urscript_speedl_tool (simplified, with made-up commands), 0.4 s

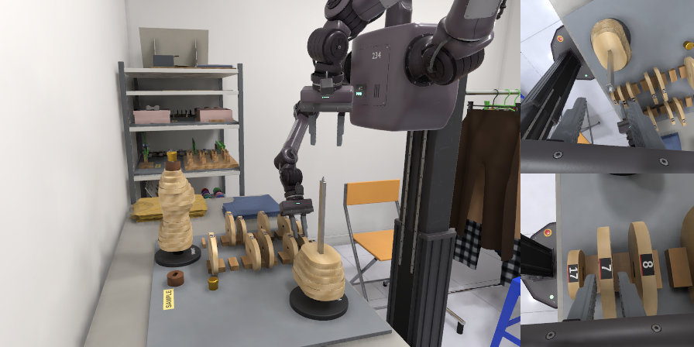R 138 489 1144, 13 87 -47, -97 1 -25, 24. L 154 112 817, 7 97 23, -96 0 28, 49. Base. Camera 580, 0 23 97, 100 0 0

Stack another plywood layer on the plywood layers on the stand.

right: speedl(in_tool([-0.006, 0.000, 0.011, 0.00, 0.00, 0.00]), a=5)
right: rq_move(254)
left: speedl(in_tool([0.000, 0.000, 0.000, 0.00, 0.00, 0.00]), a=5)
left: rq_move(141)
set_base([0.000, 0.000, 0.000])
